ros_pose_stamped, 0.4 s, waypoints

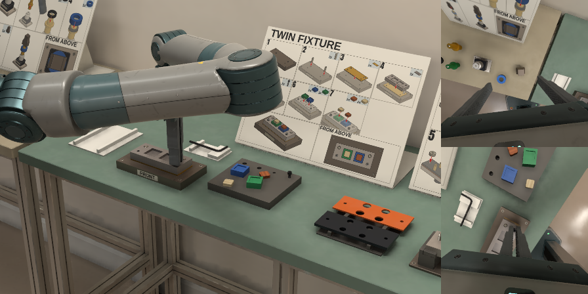R 330 -462 55, -1 0 -100, -100 10 1, 8. L 672 36 284, 0 0 -100, 0 -100 0, 128. Camera -1098 -820 817, 88 16 -45, 17 -98 -1
right_pose: {position: {x: 0.3298, y: -0.4625, z: 0.0555}, orientation: {x: 0.672, y: -0.740, z: 0.000, w: 0.004}}
right_gripper: {position: 0.0077}
left_pose: {position: {x: 0.6717, y: 0.0364, z: 0.2837}, orientation: {x: -1.000, y: 0.000, z: 0.001, w: 0.001}}
left_gripper: {position: 0.1280}

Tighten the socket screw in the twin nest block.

right_pose: {position: {x: 0.3309, y: -0.4620, z: 0.0554}, orientation: {x: 0.675, y: -0.738, z: -0.001, w: 0.000}}
right_gripper: {position: 0.0227}
left_pose: {position: {x: 0.6720, y: 0.0365, z: 0.2836}, orientation: {x: -1.000, y: 0.000, z: 0.000, w: 0.001}}
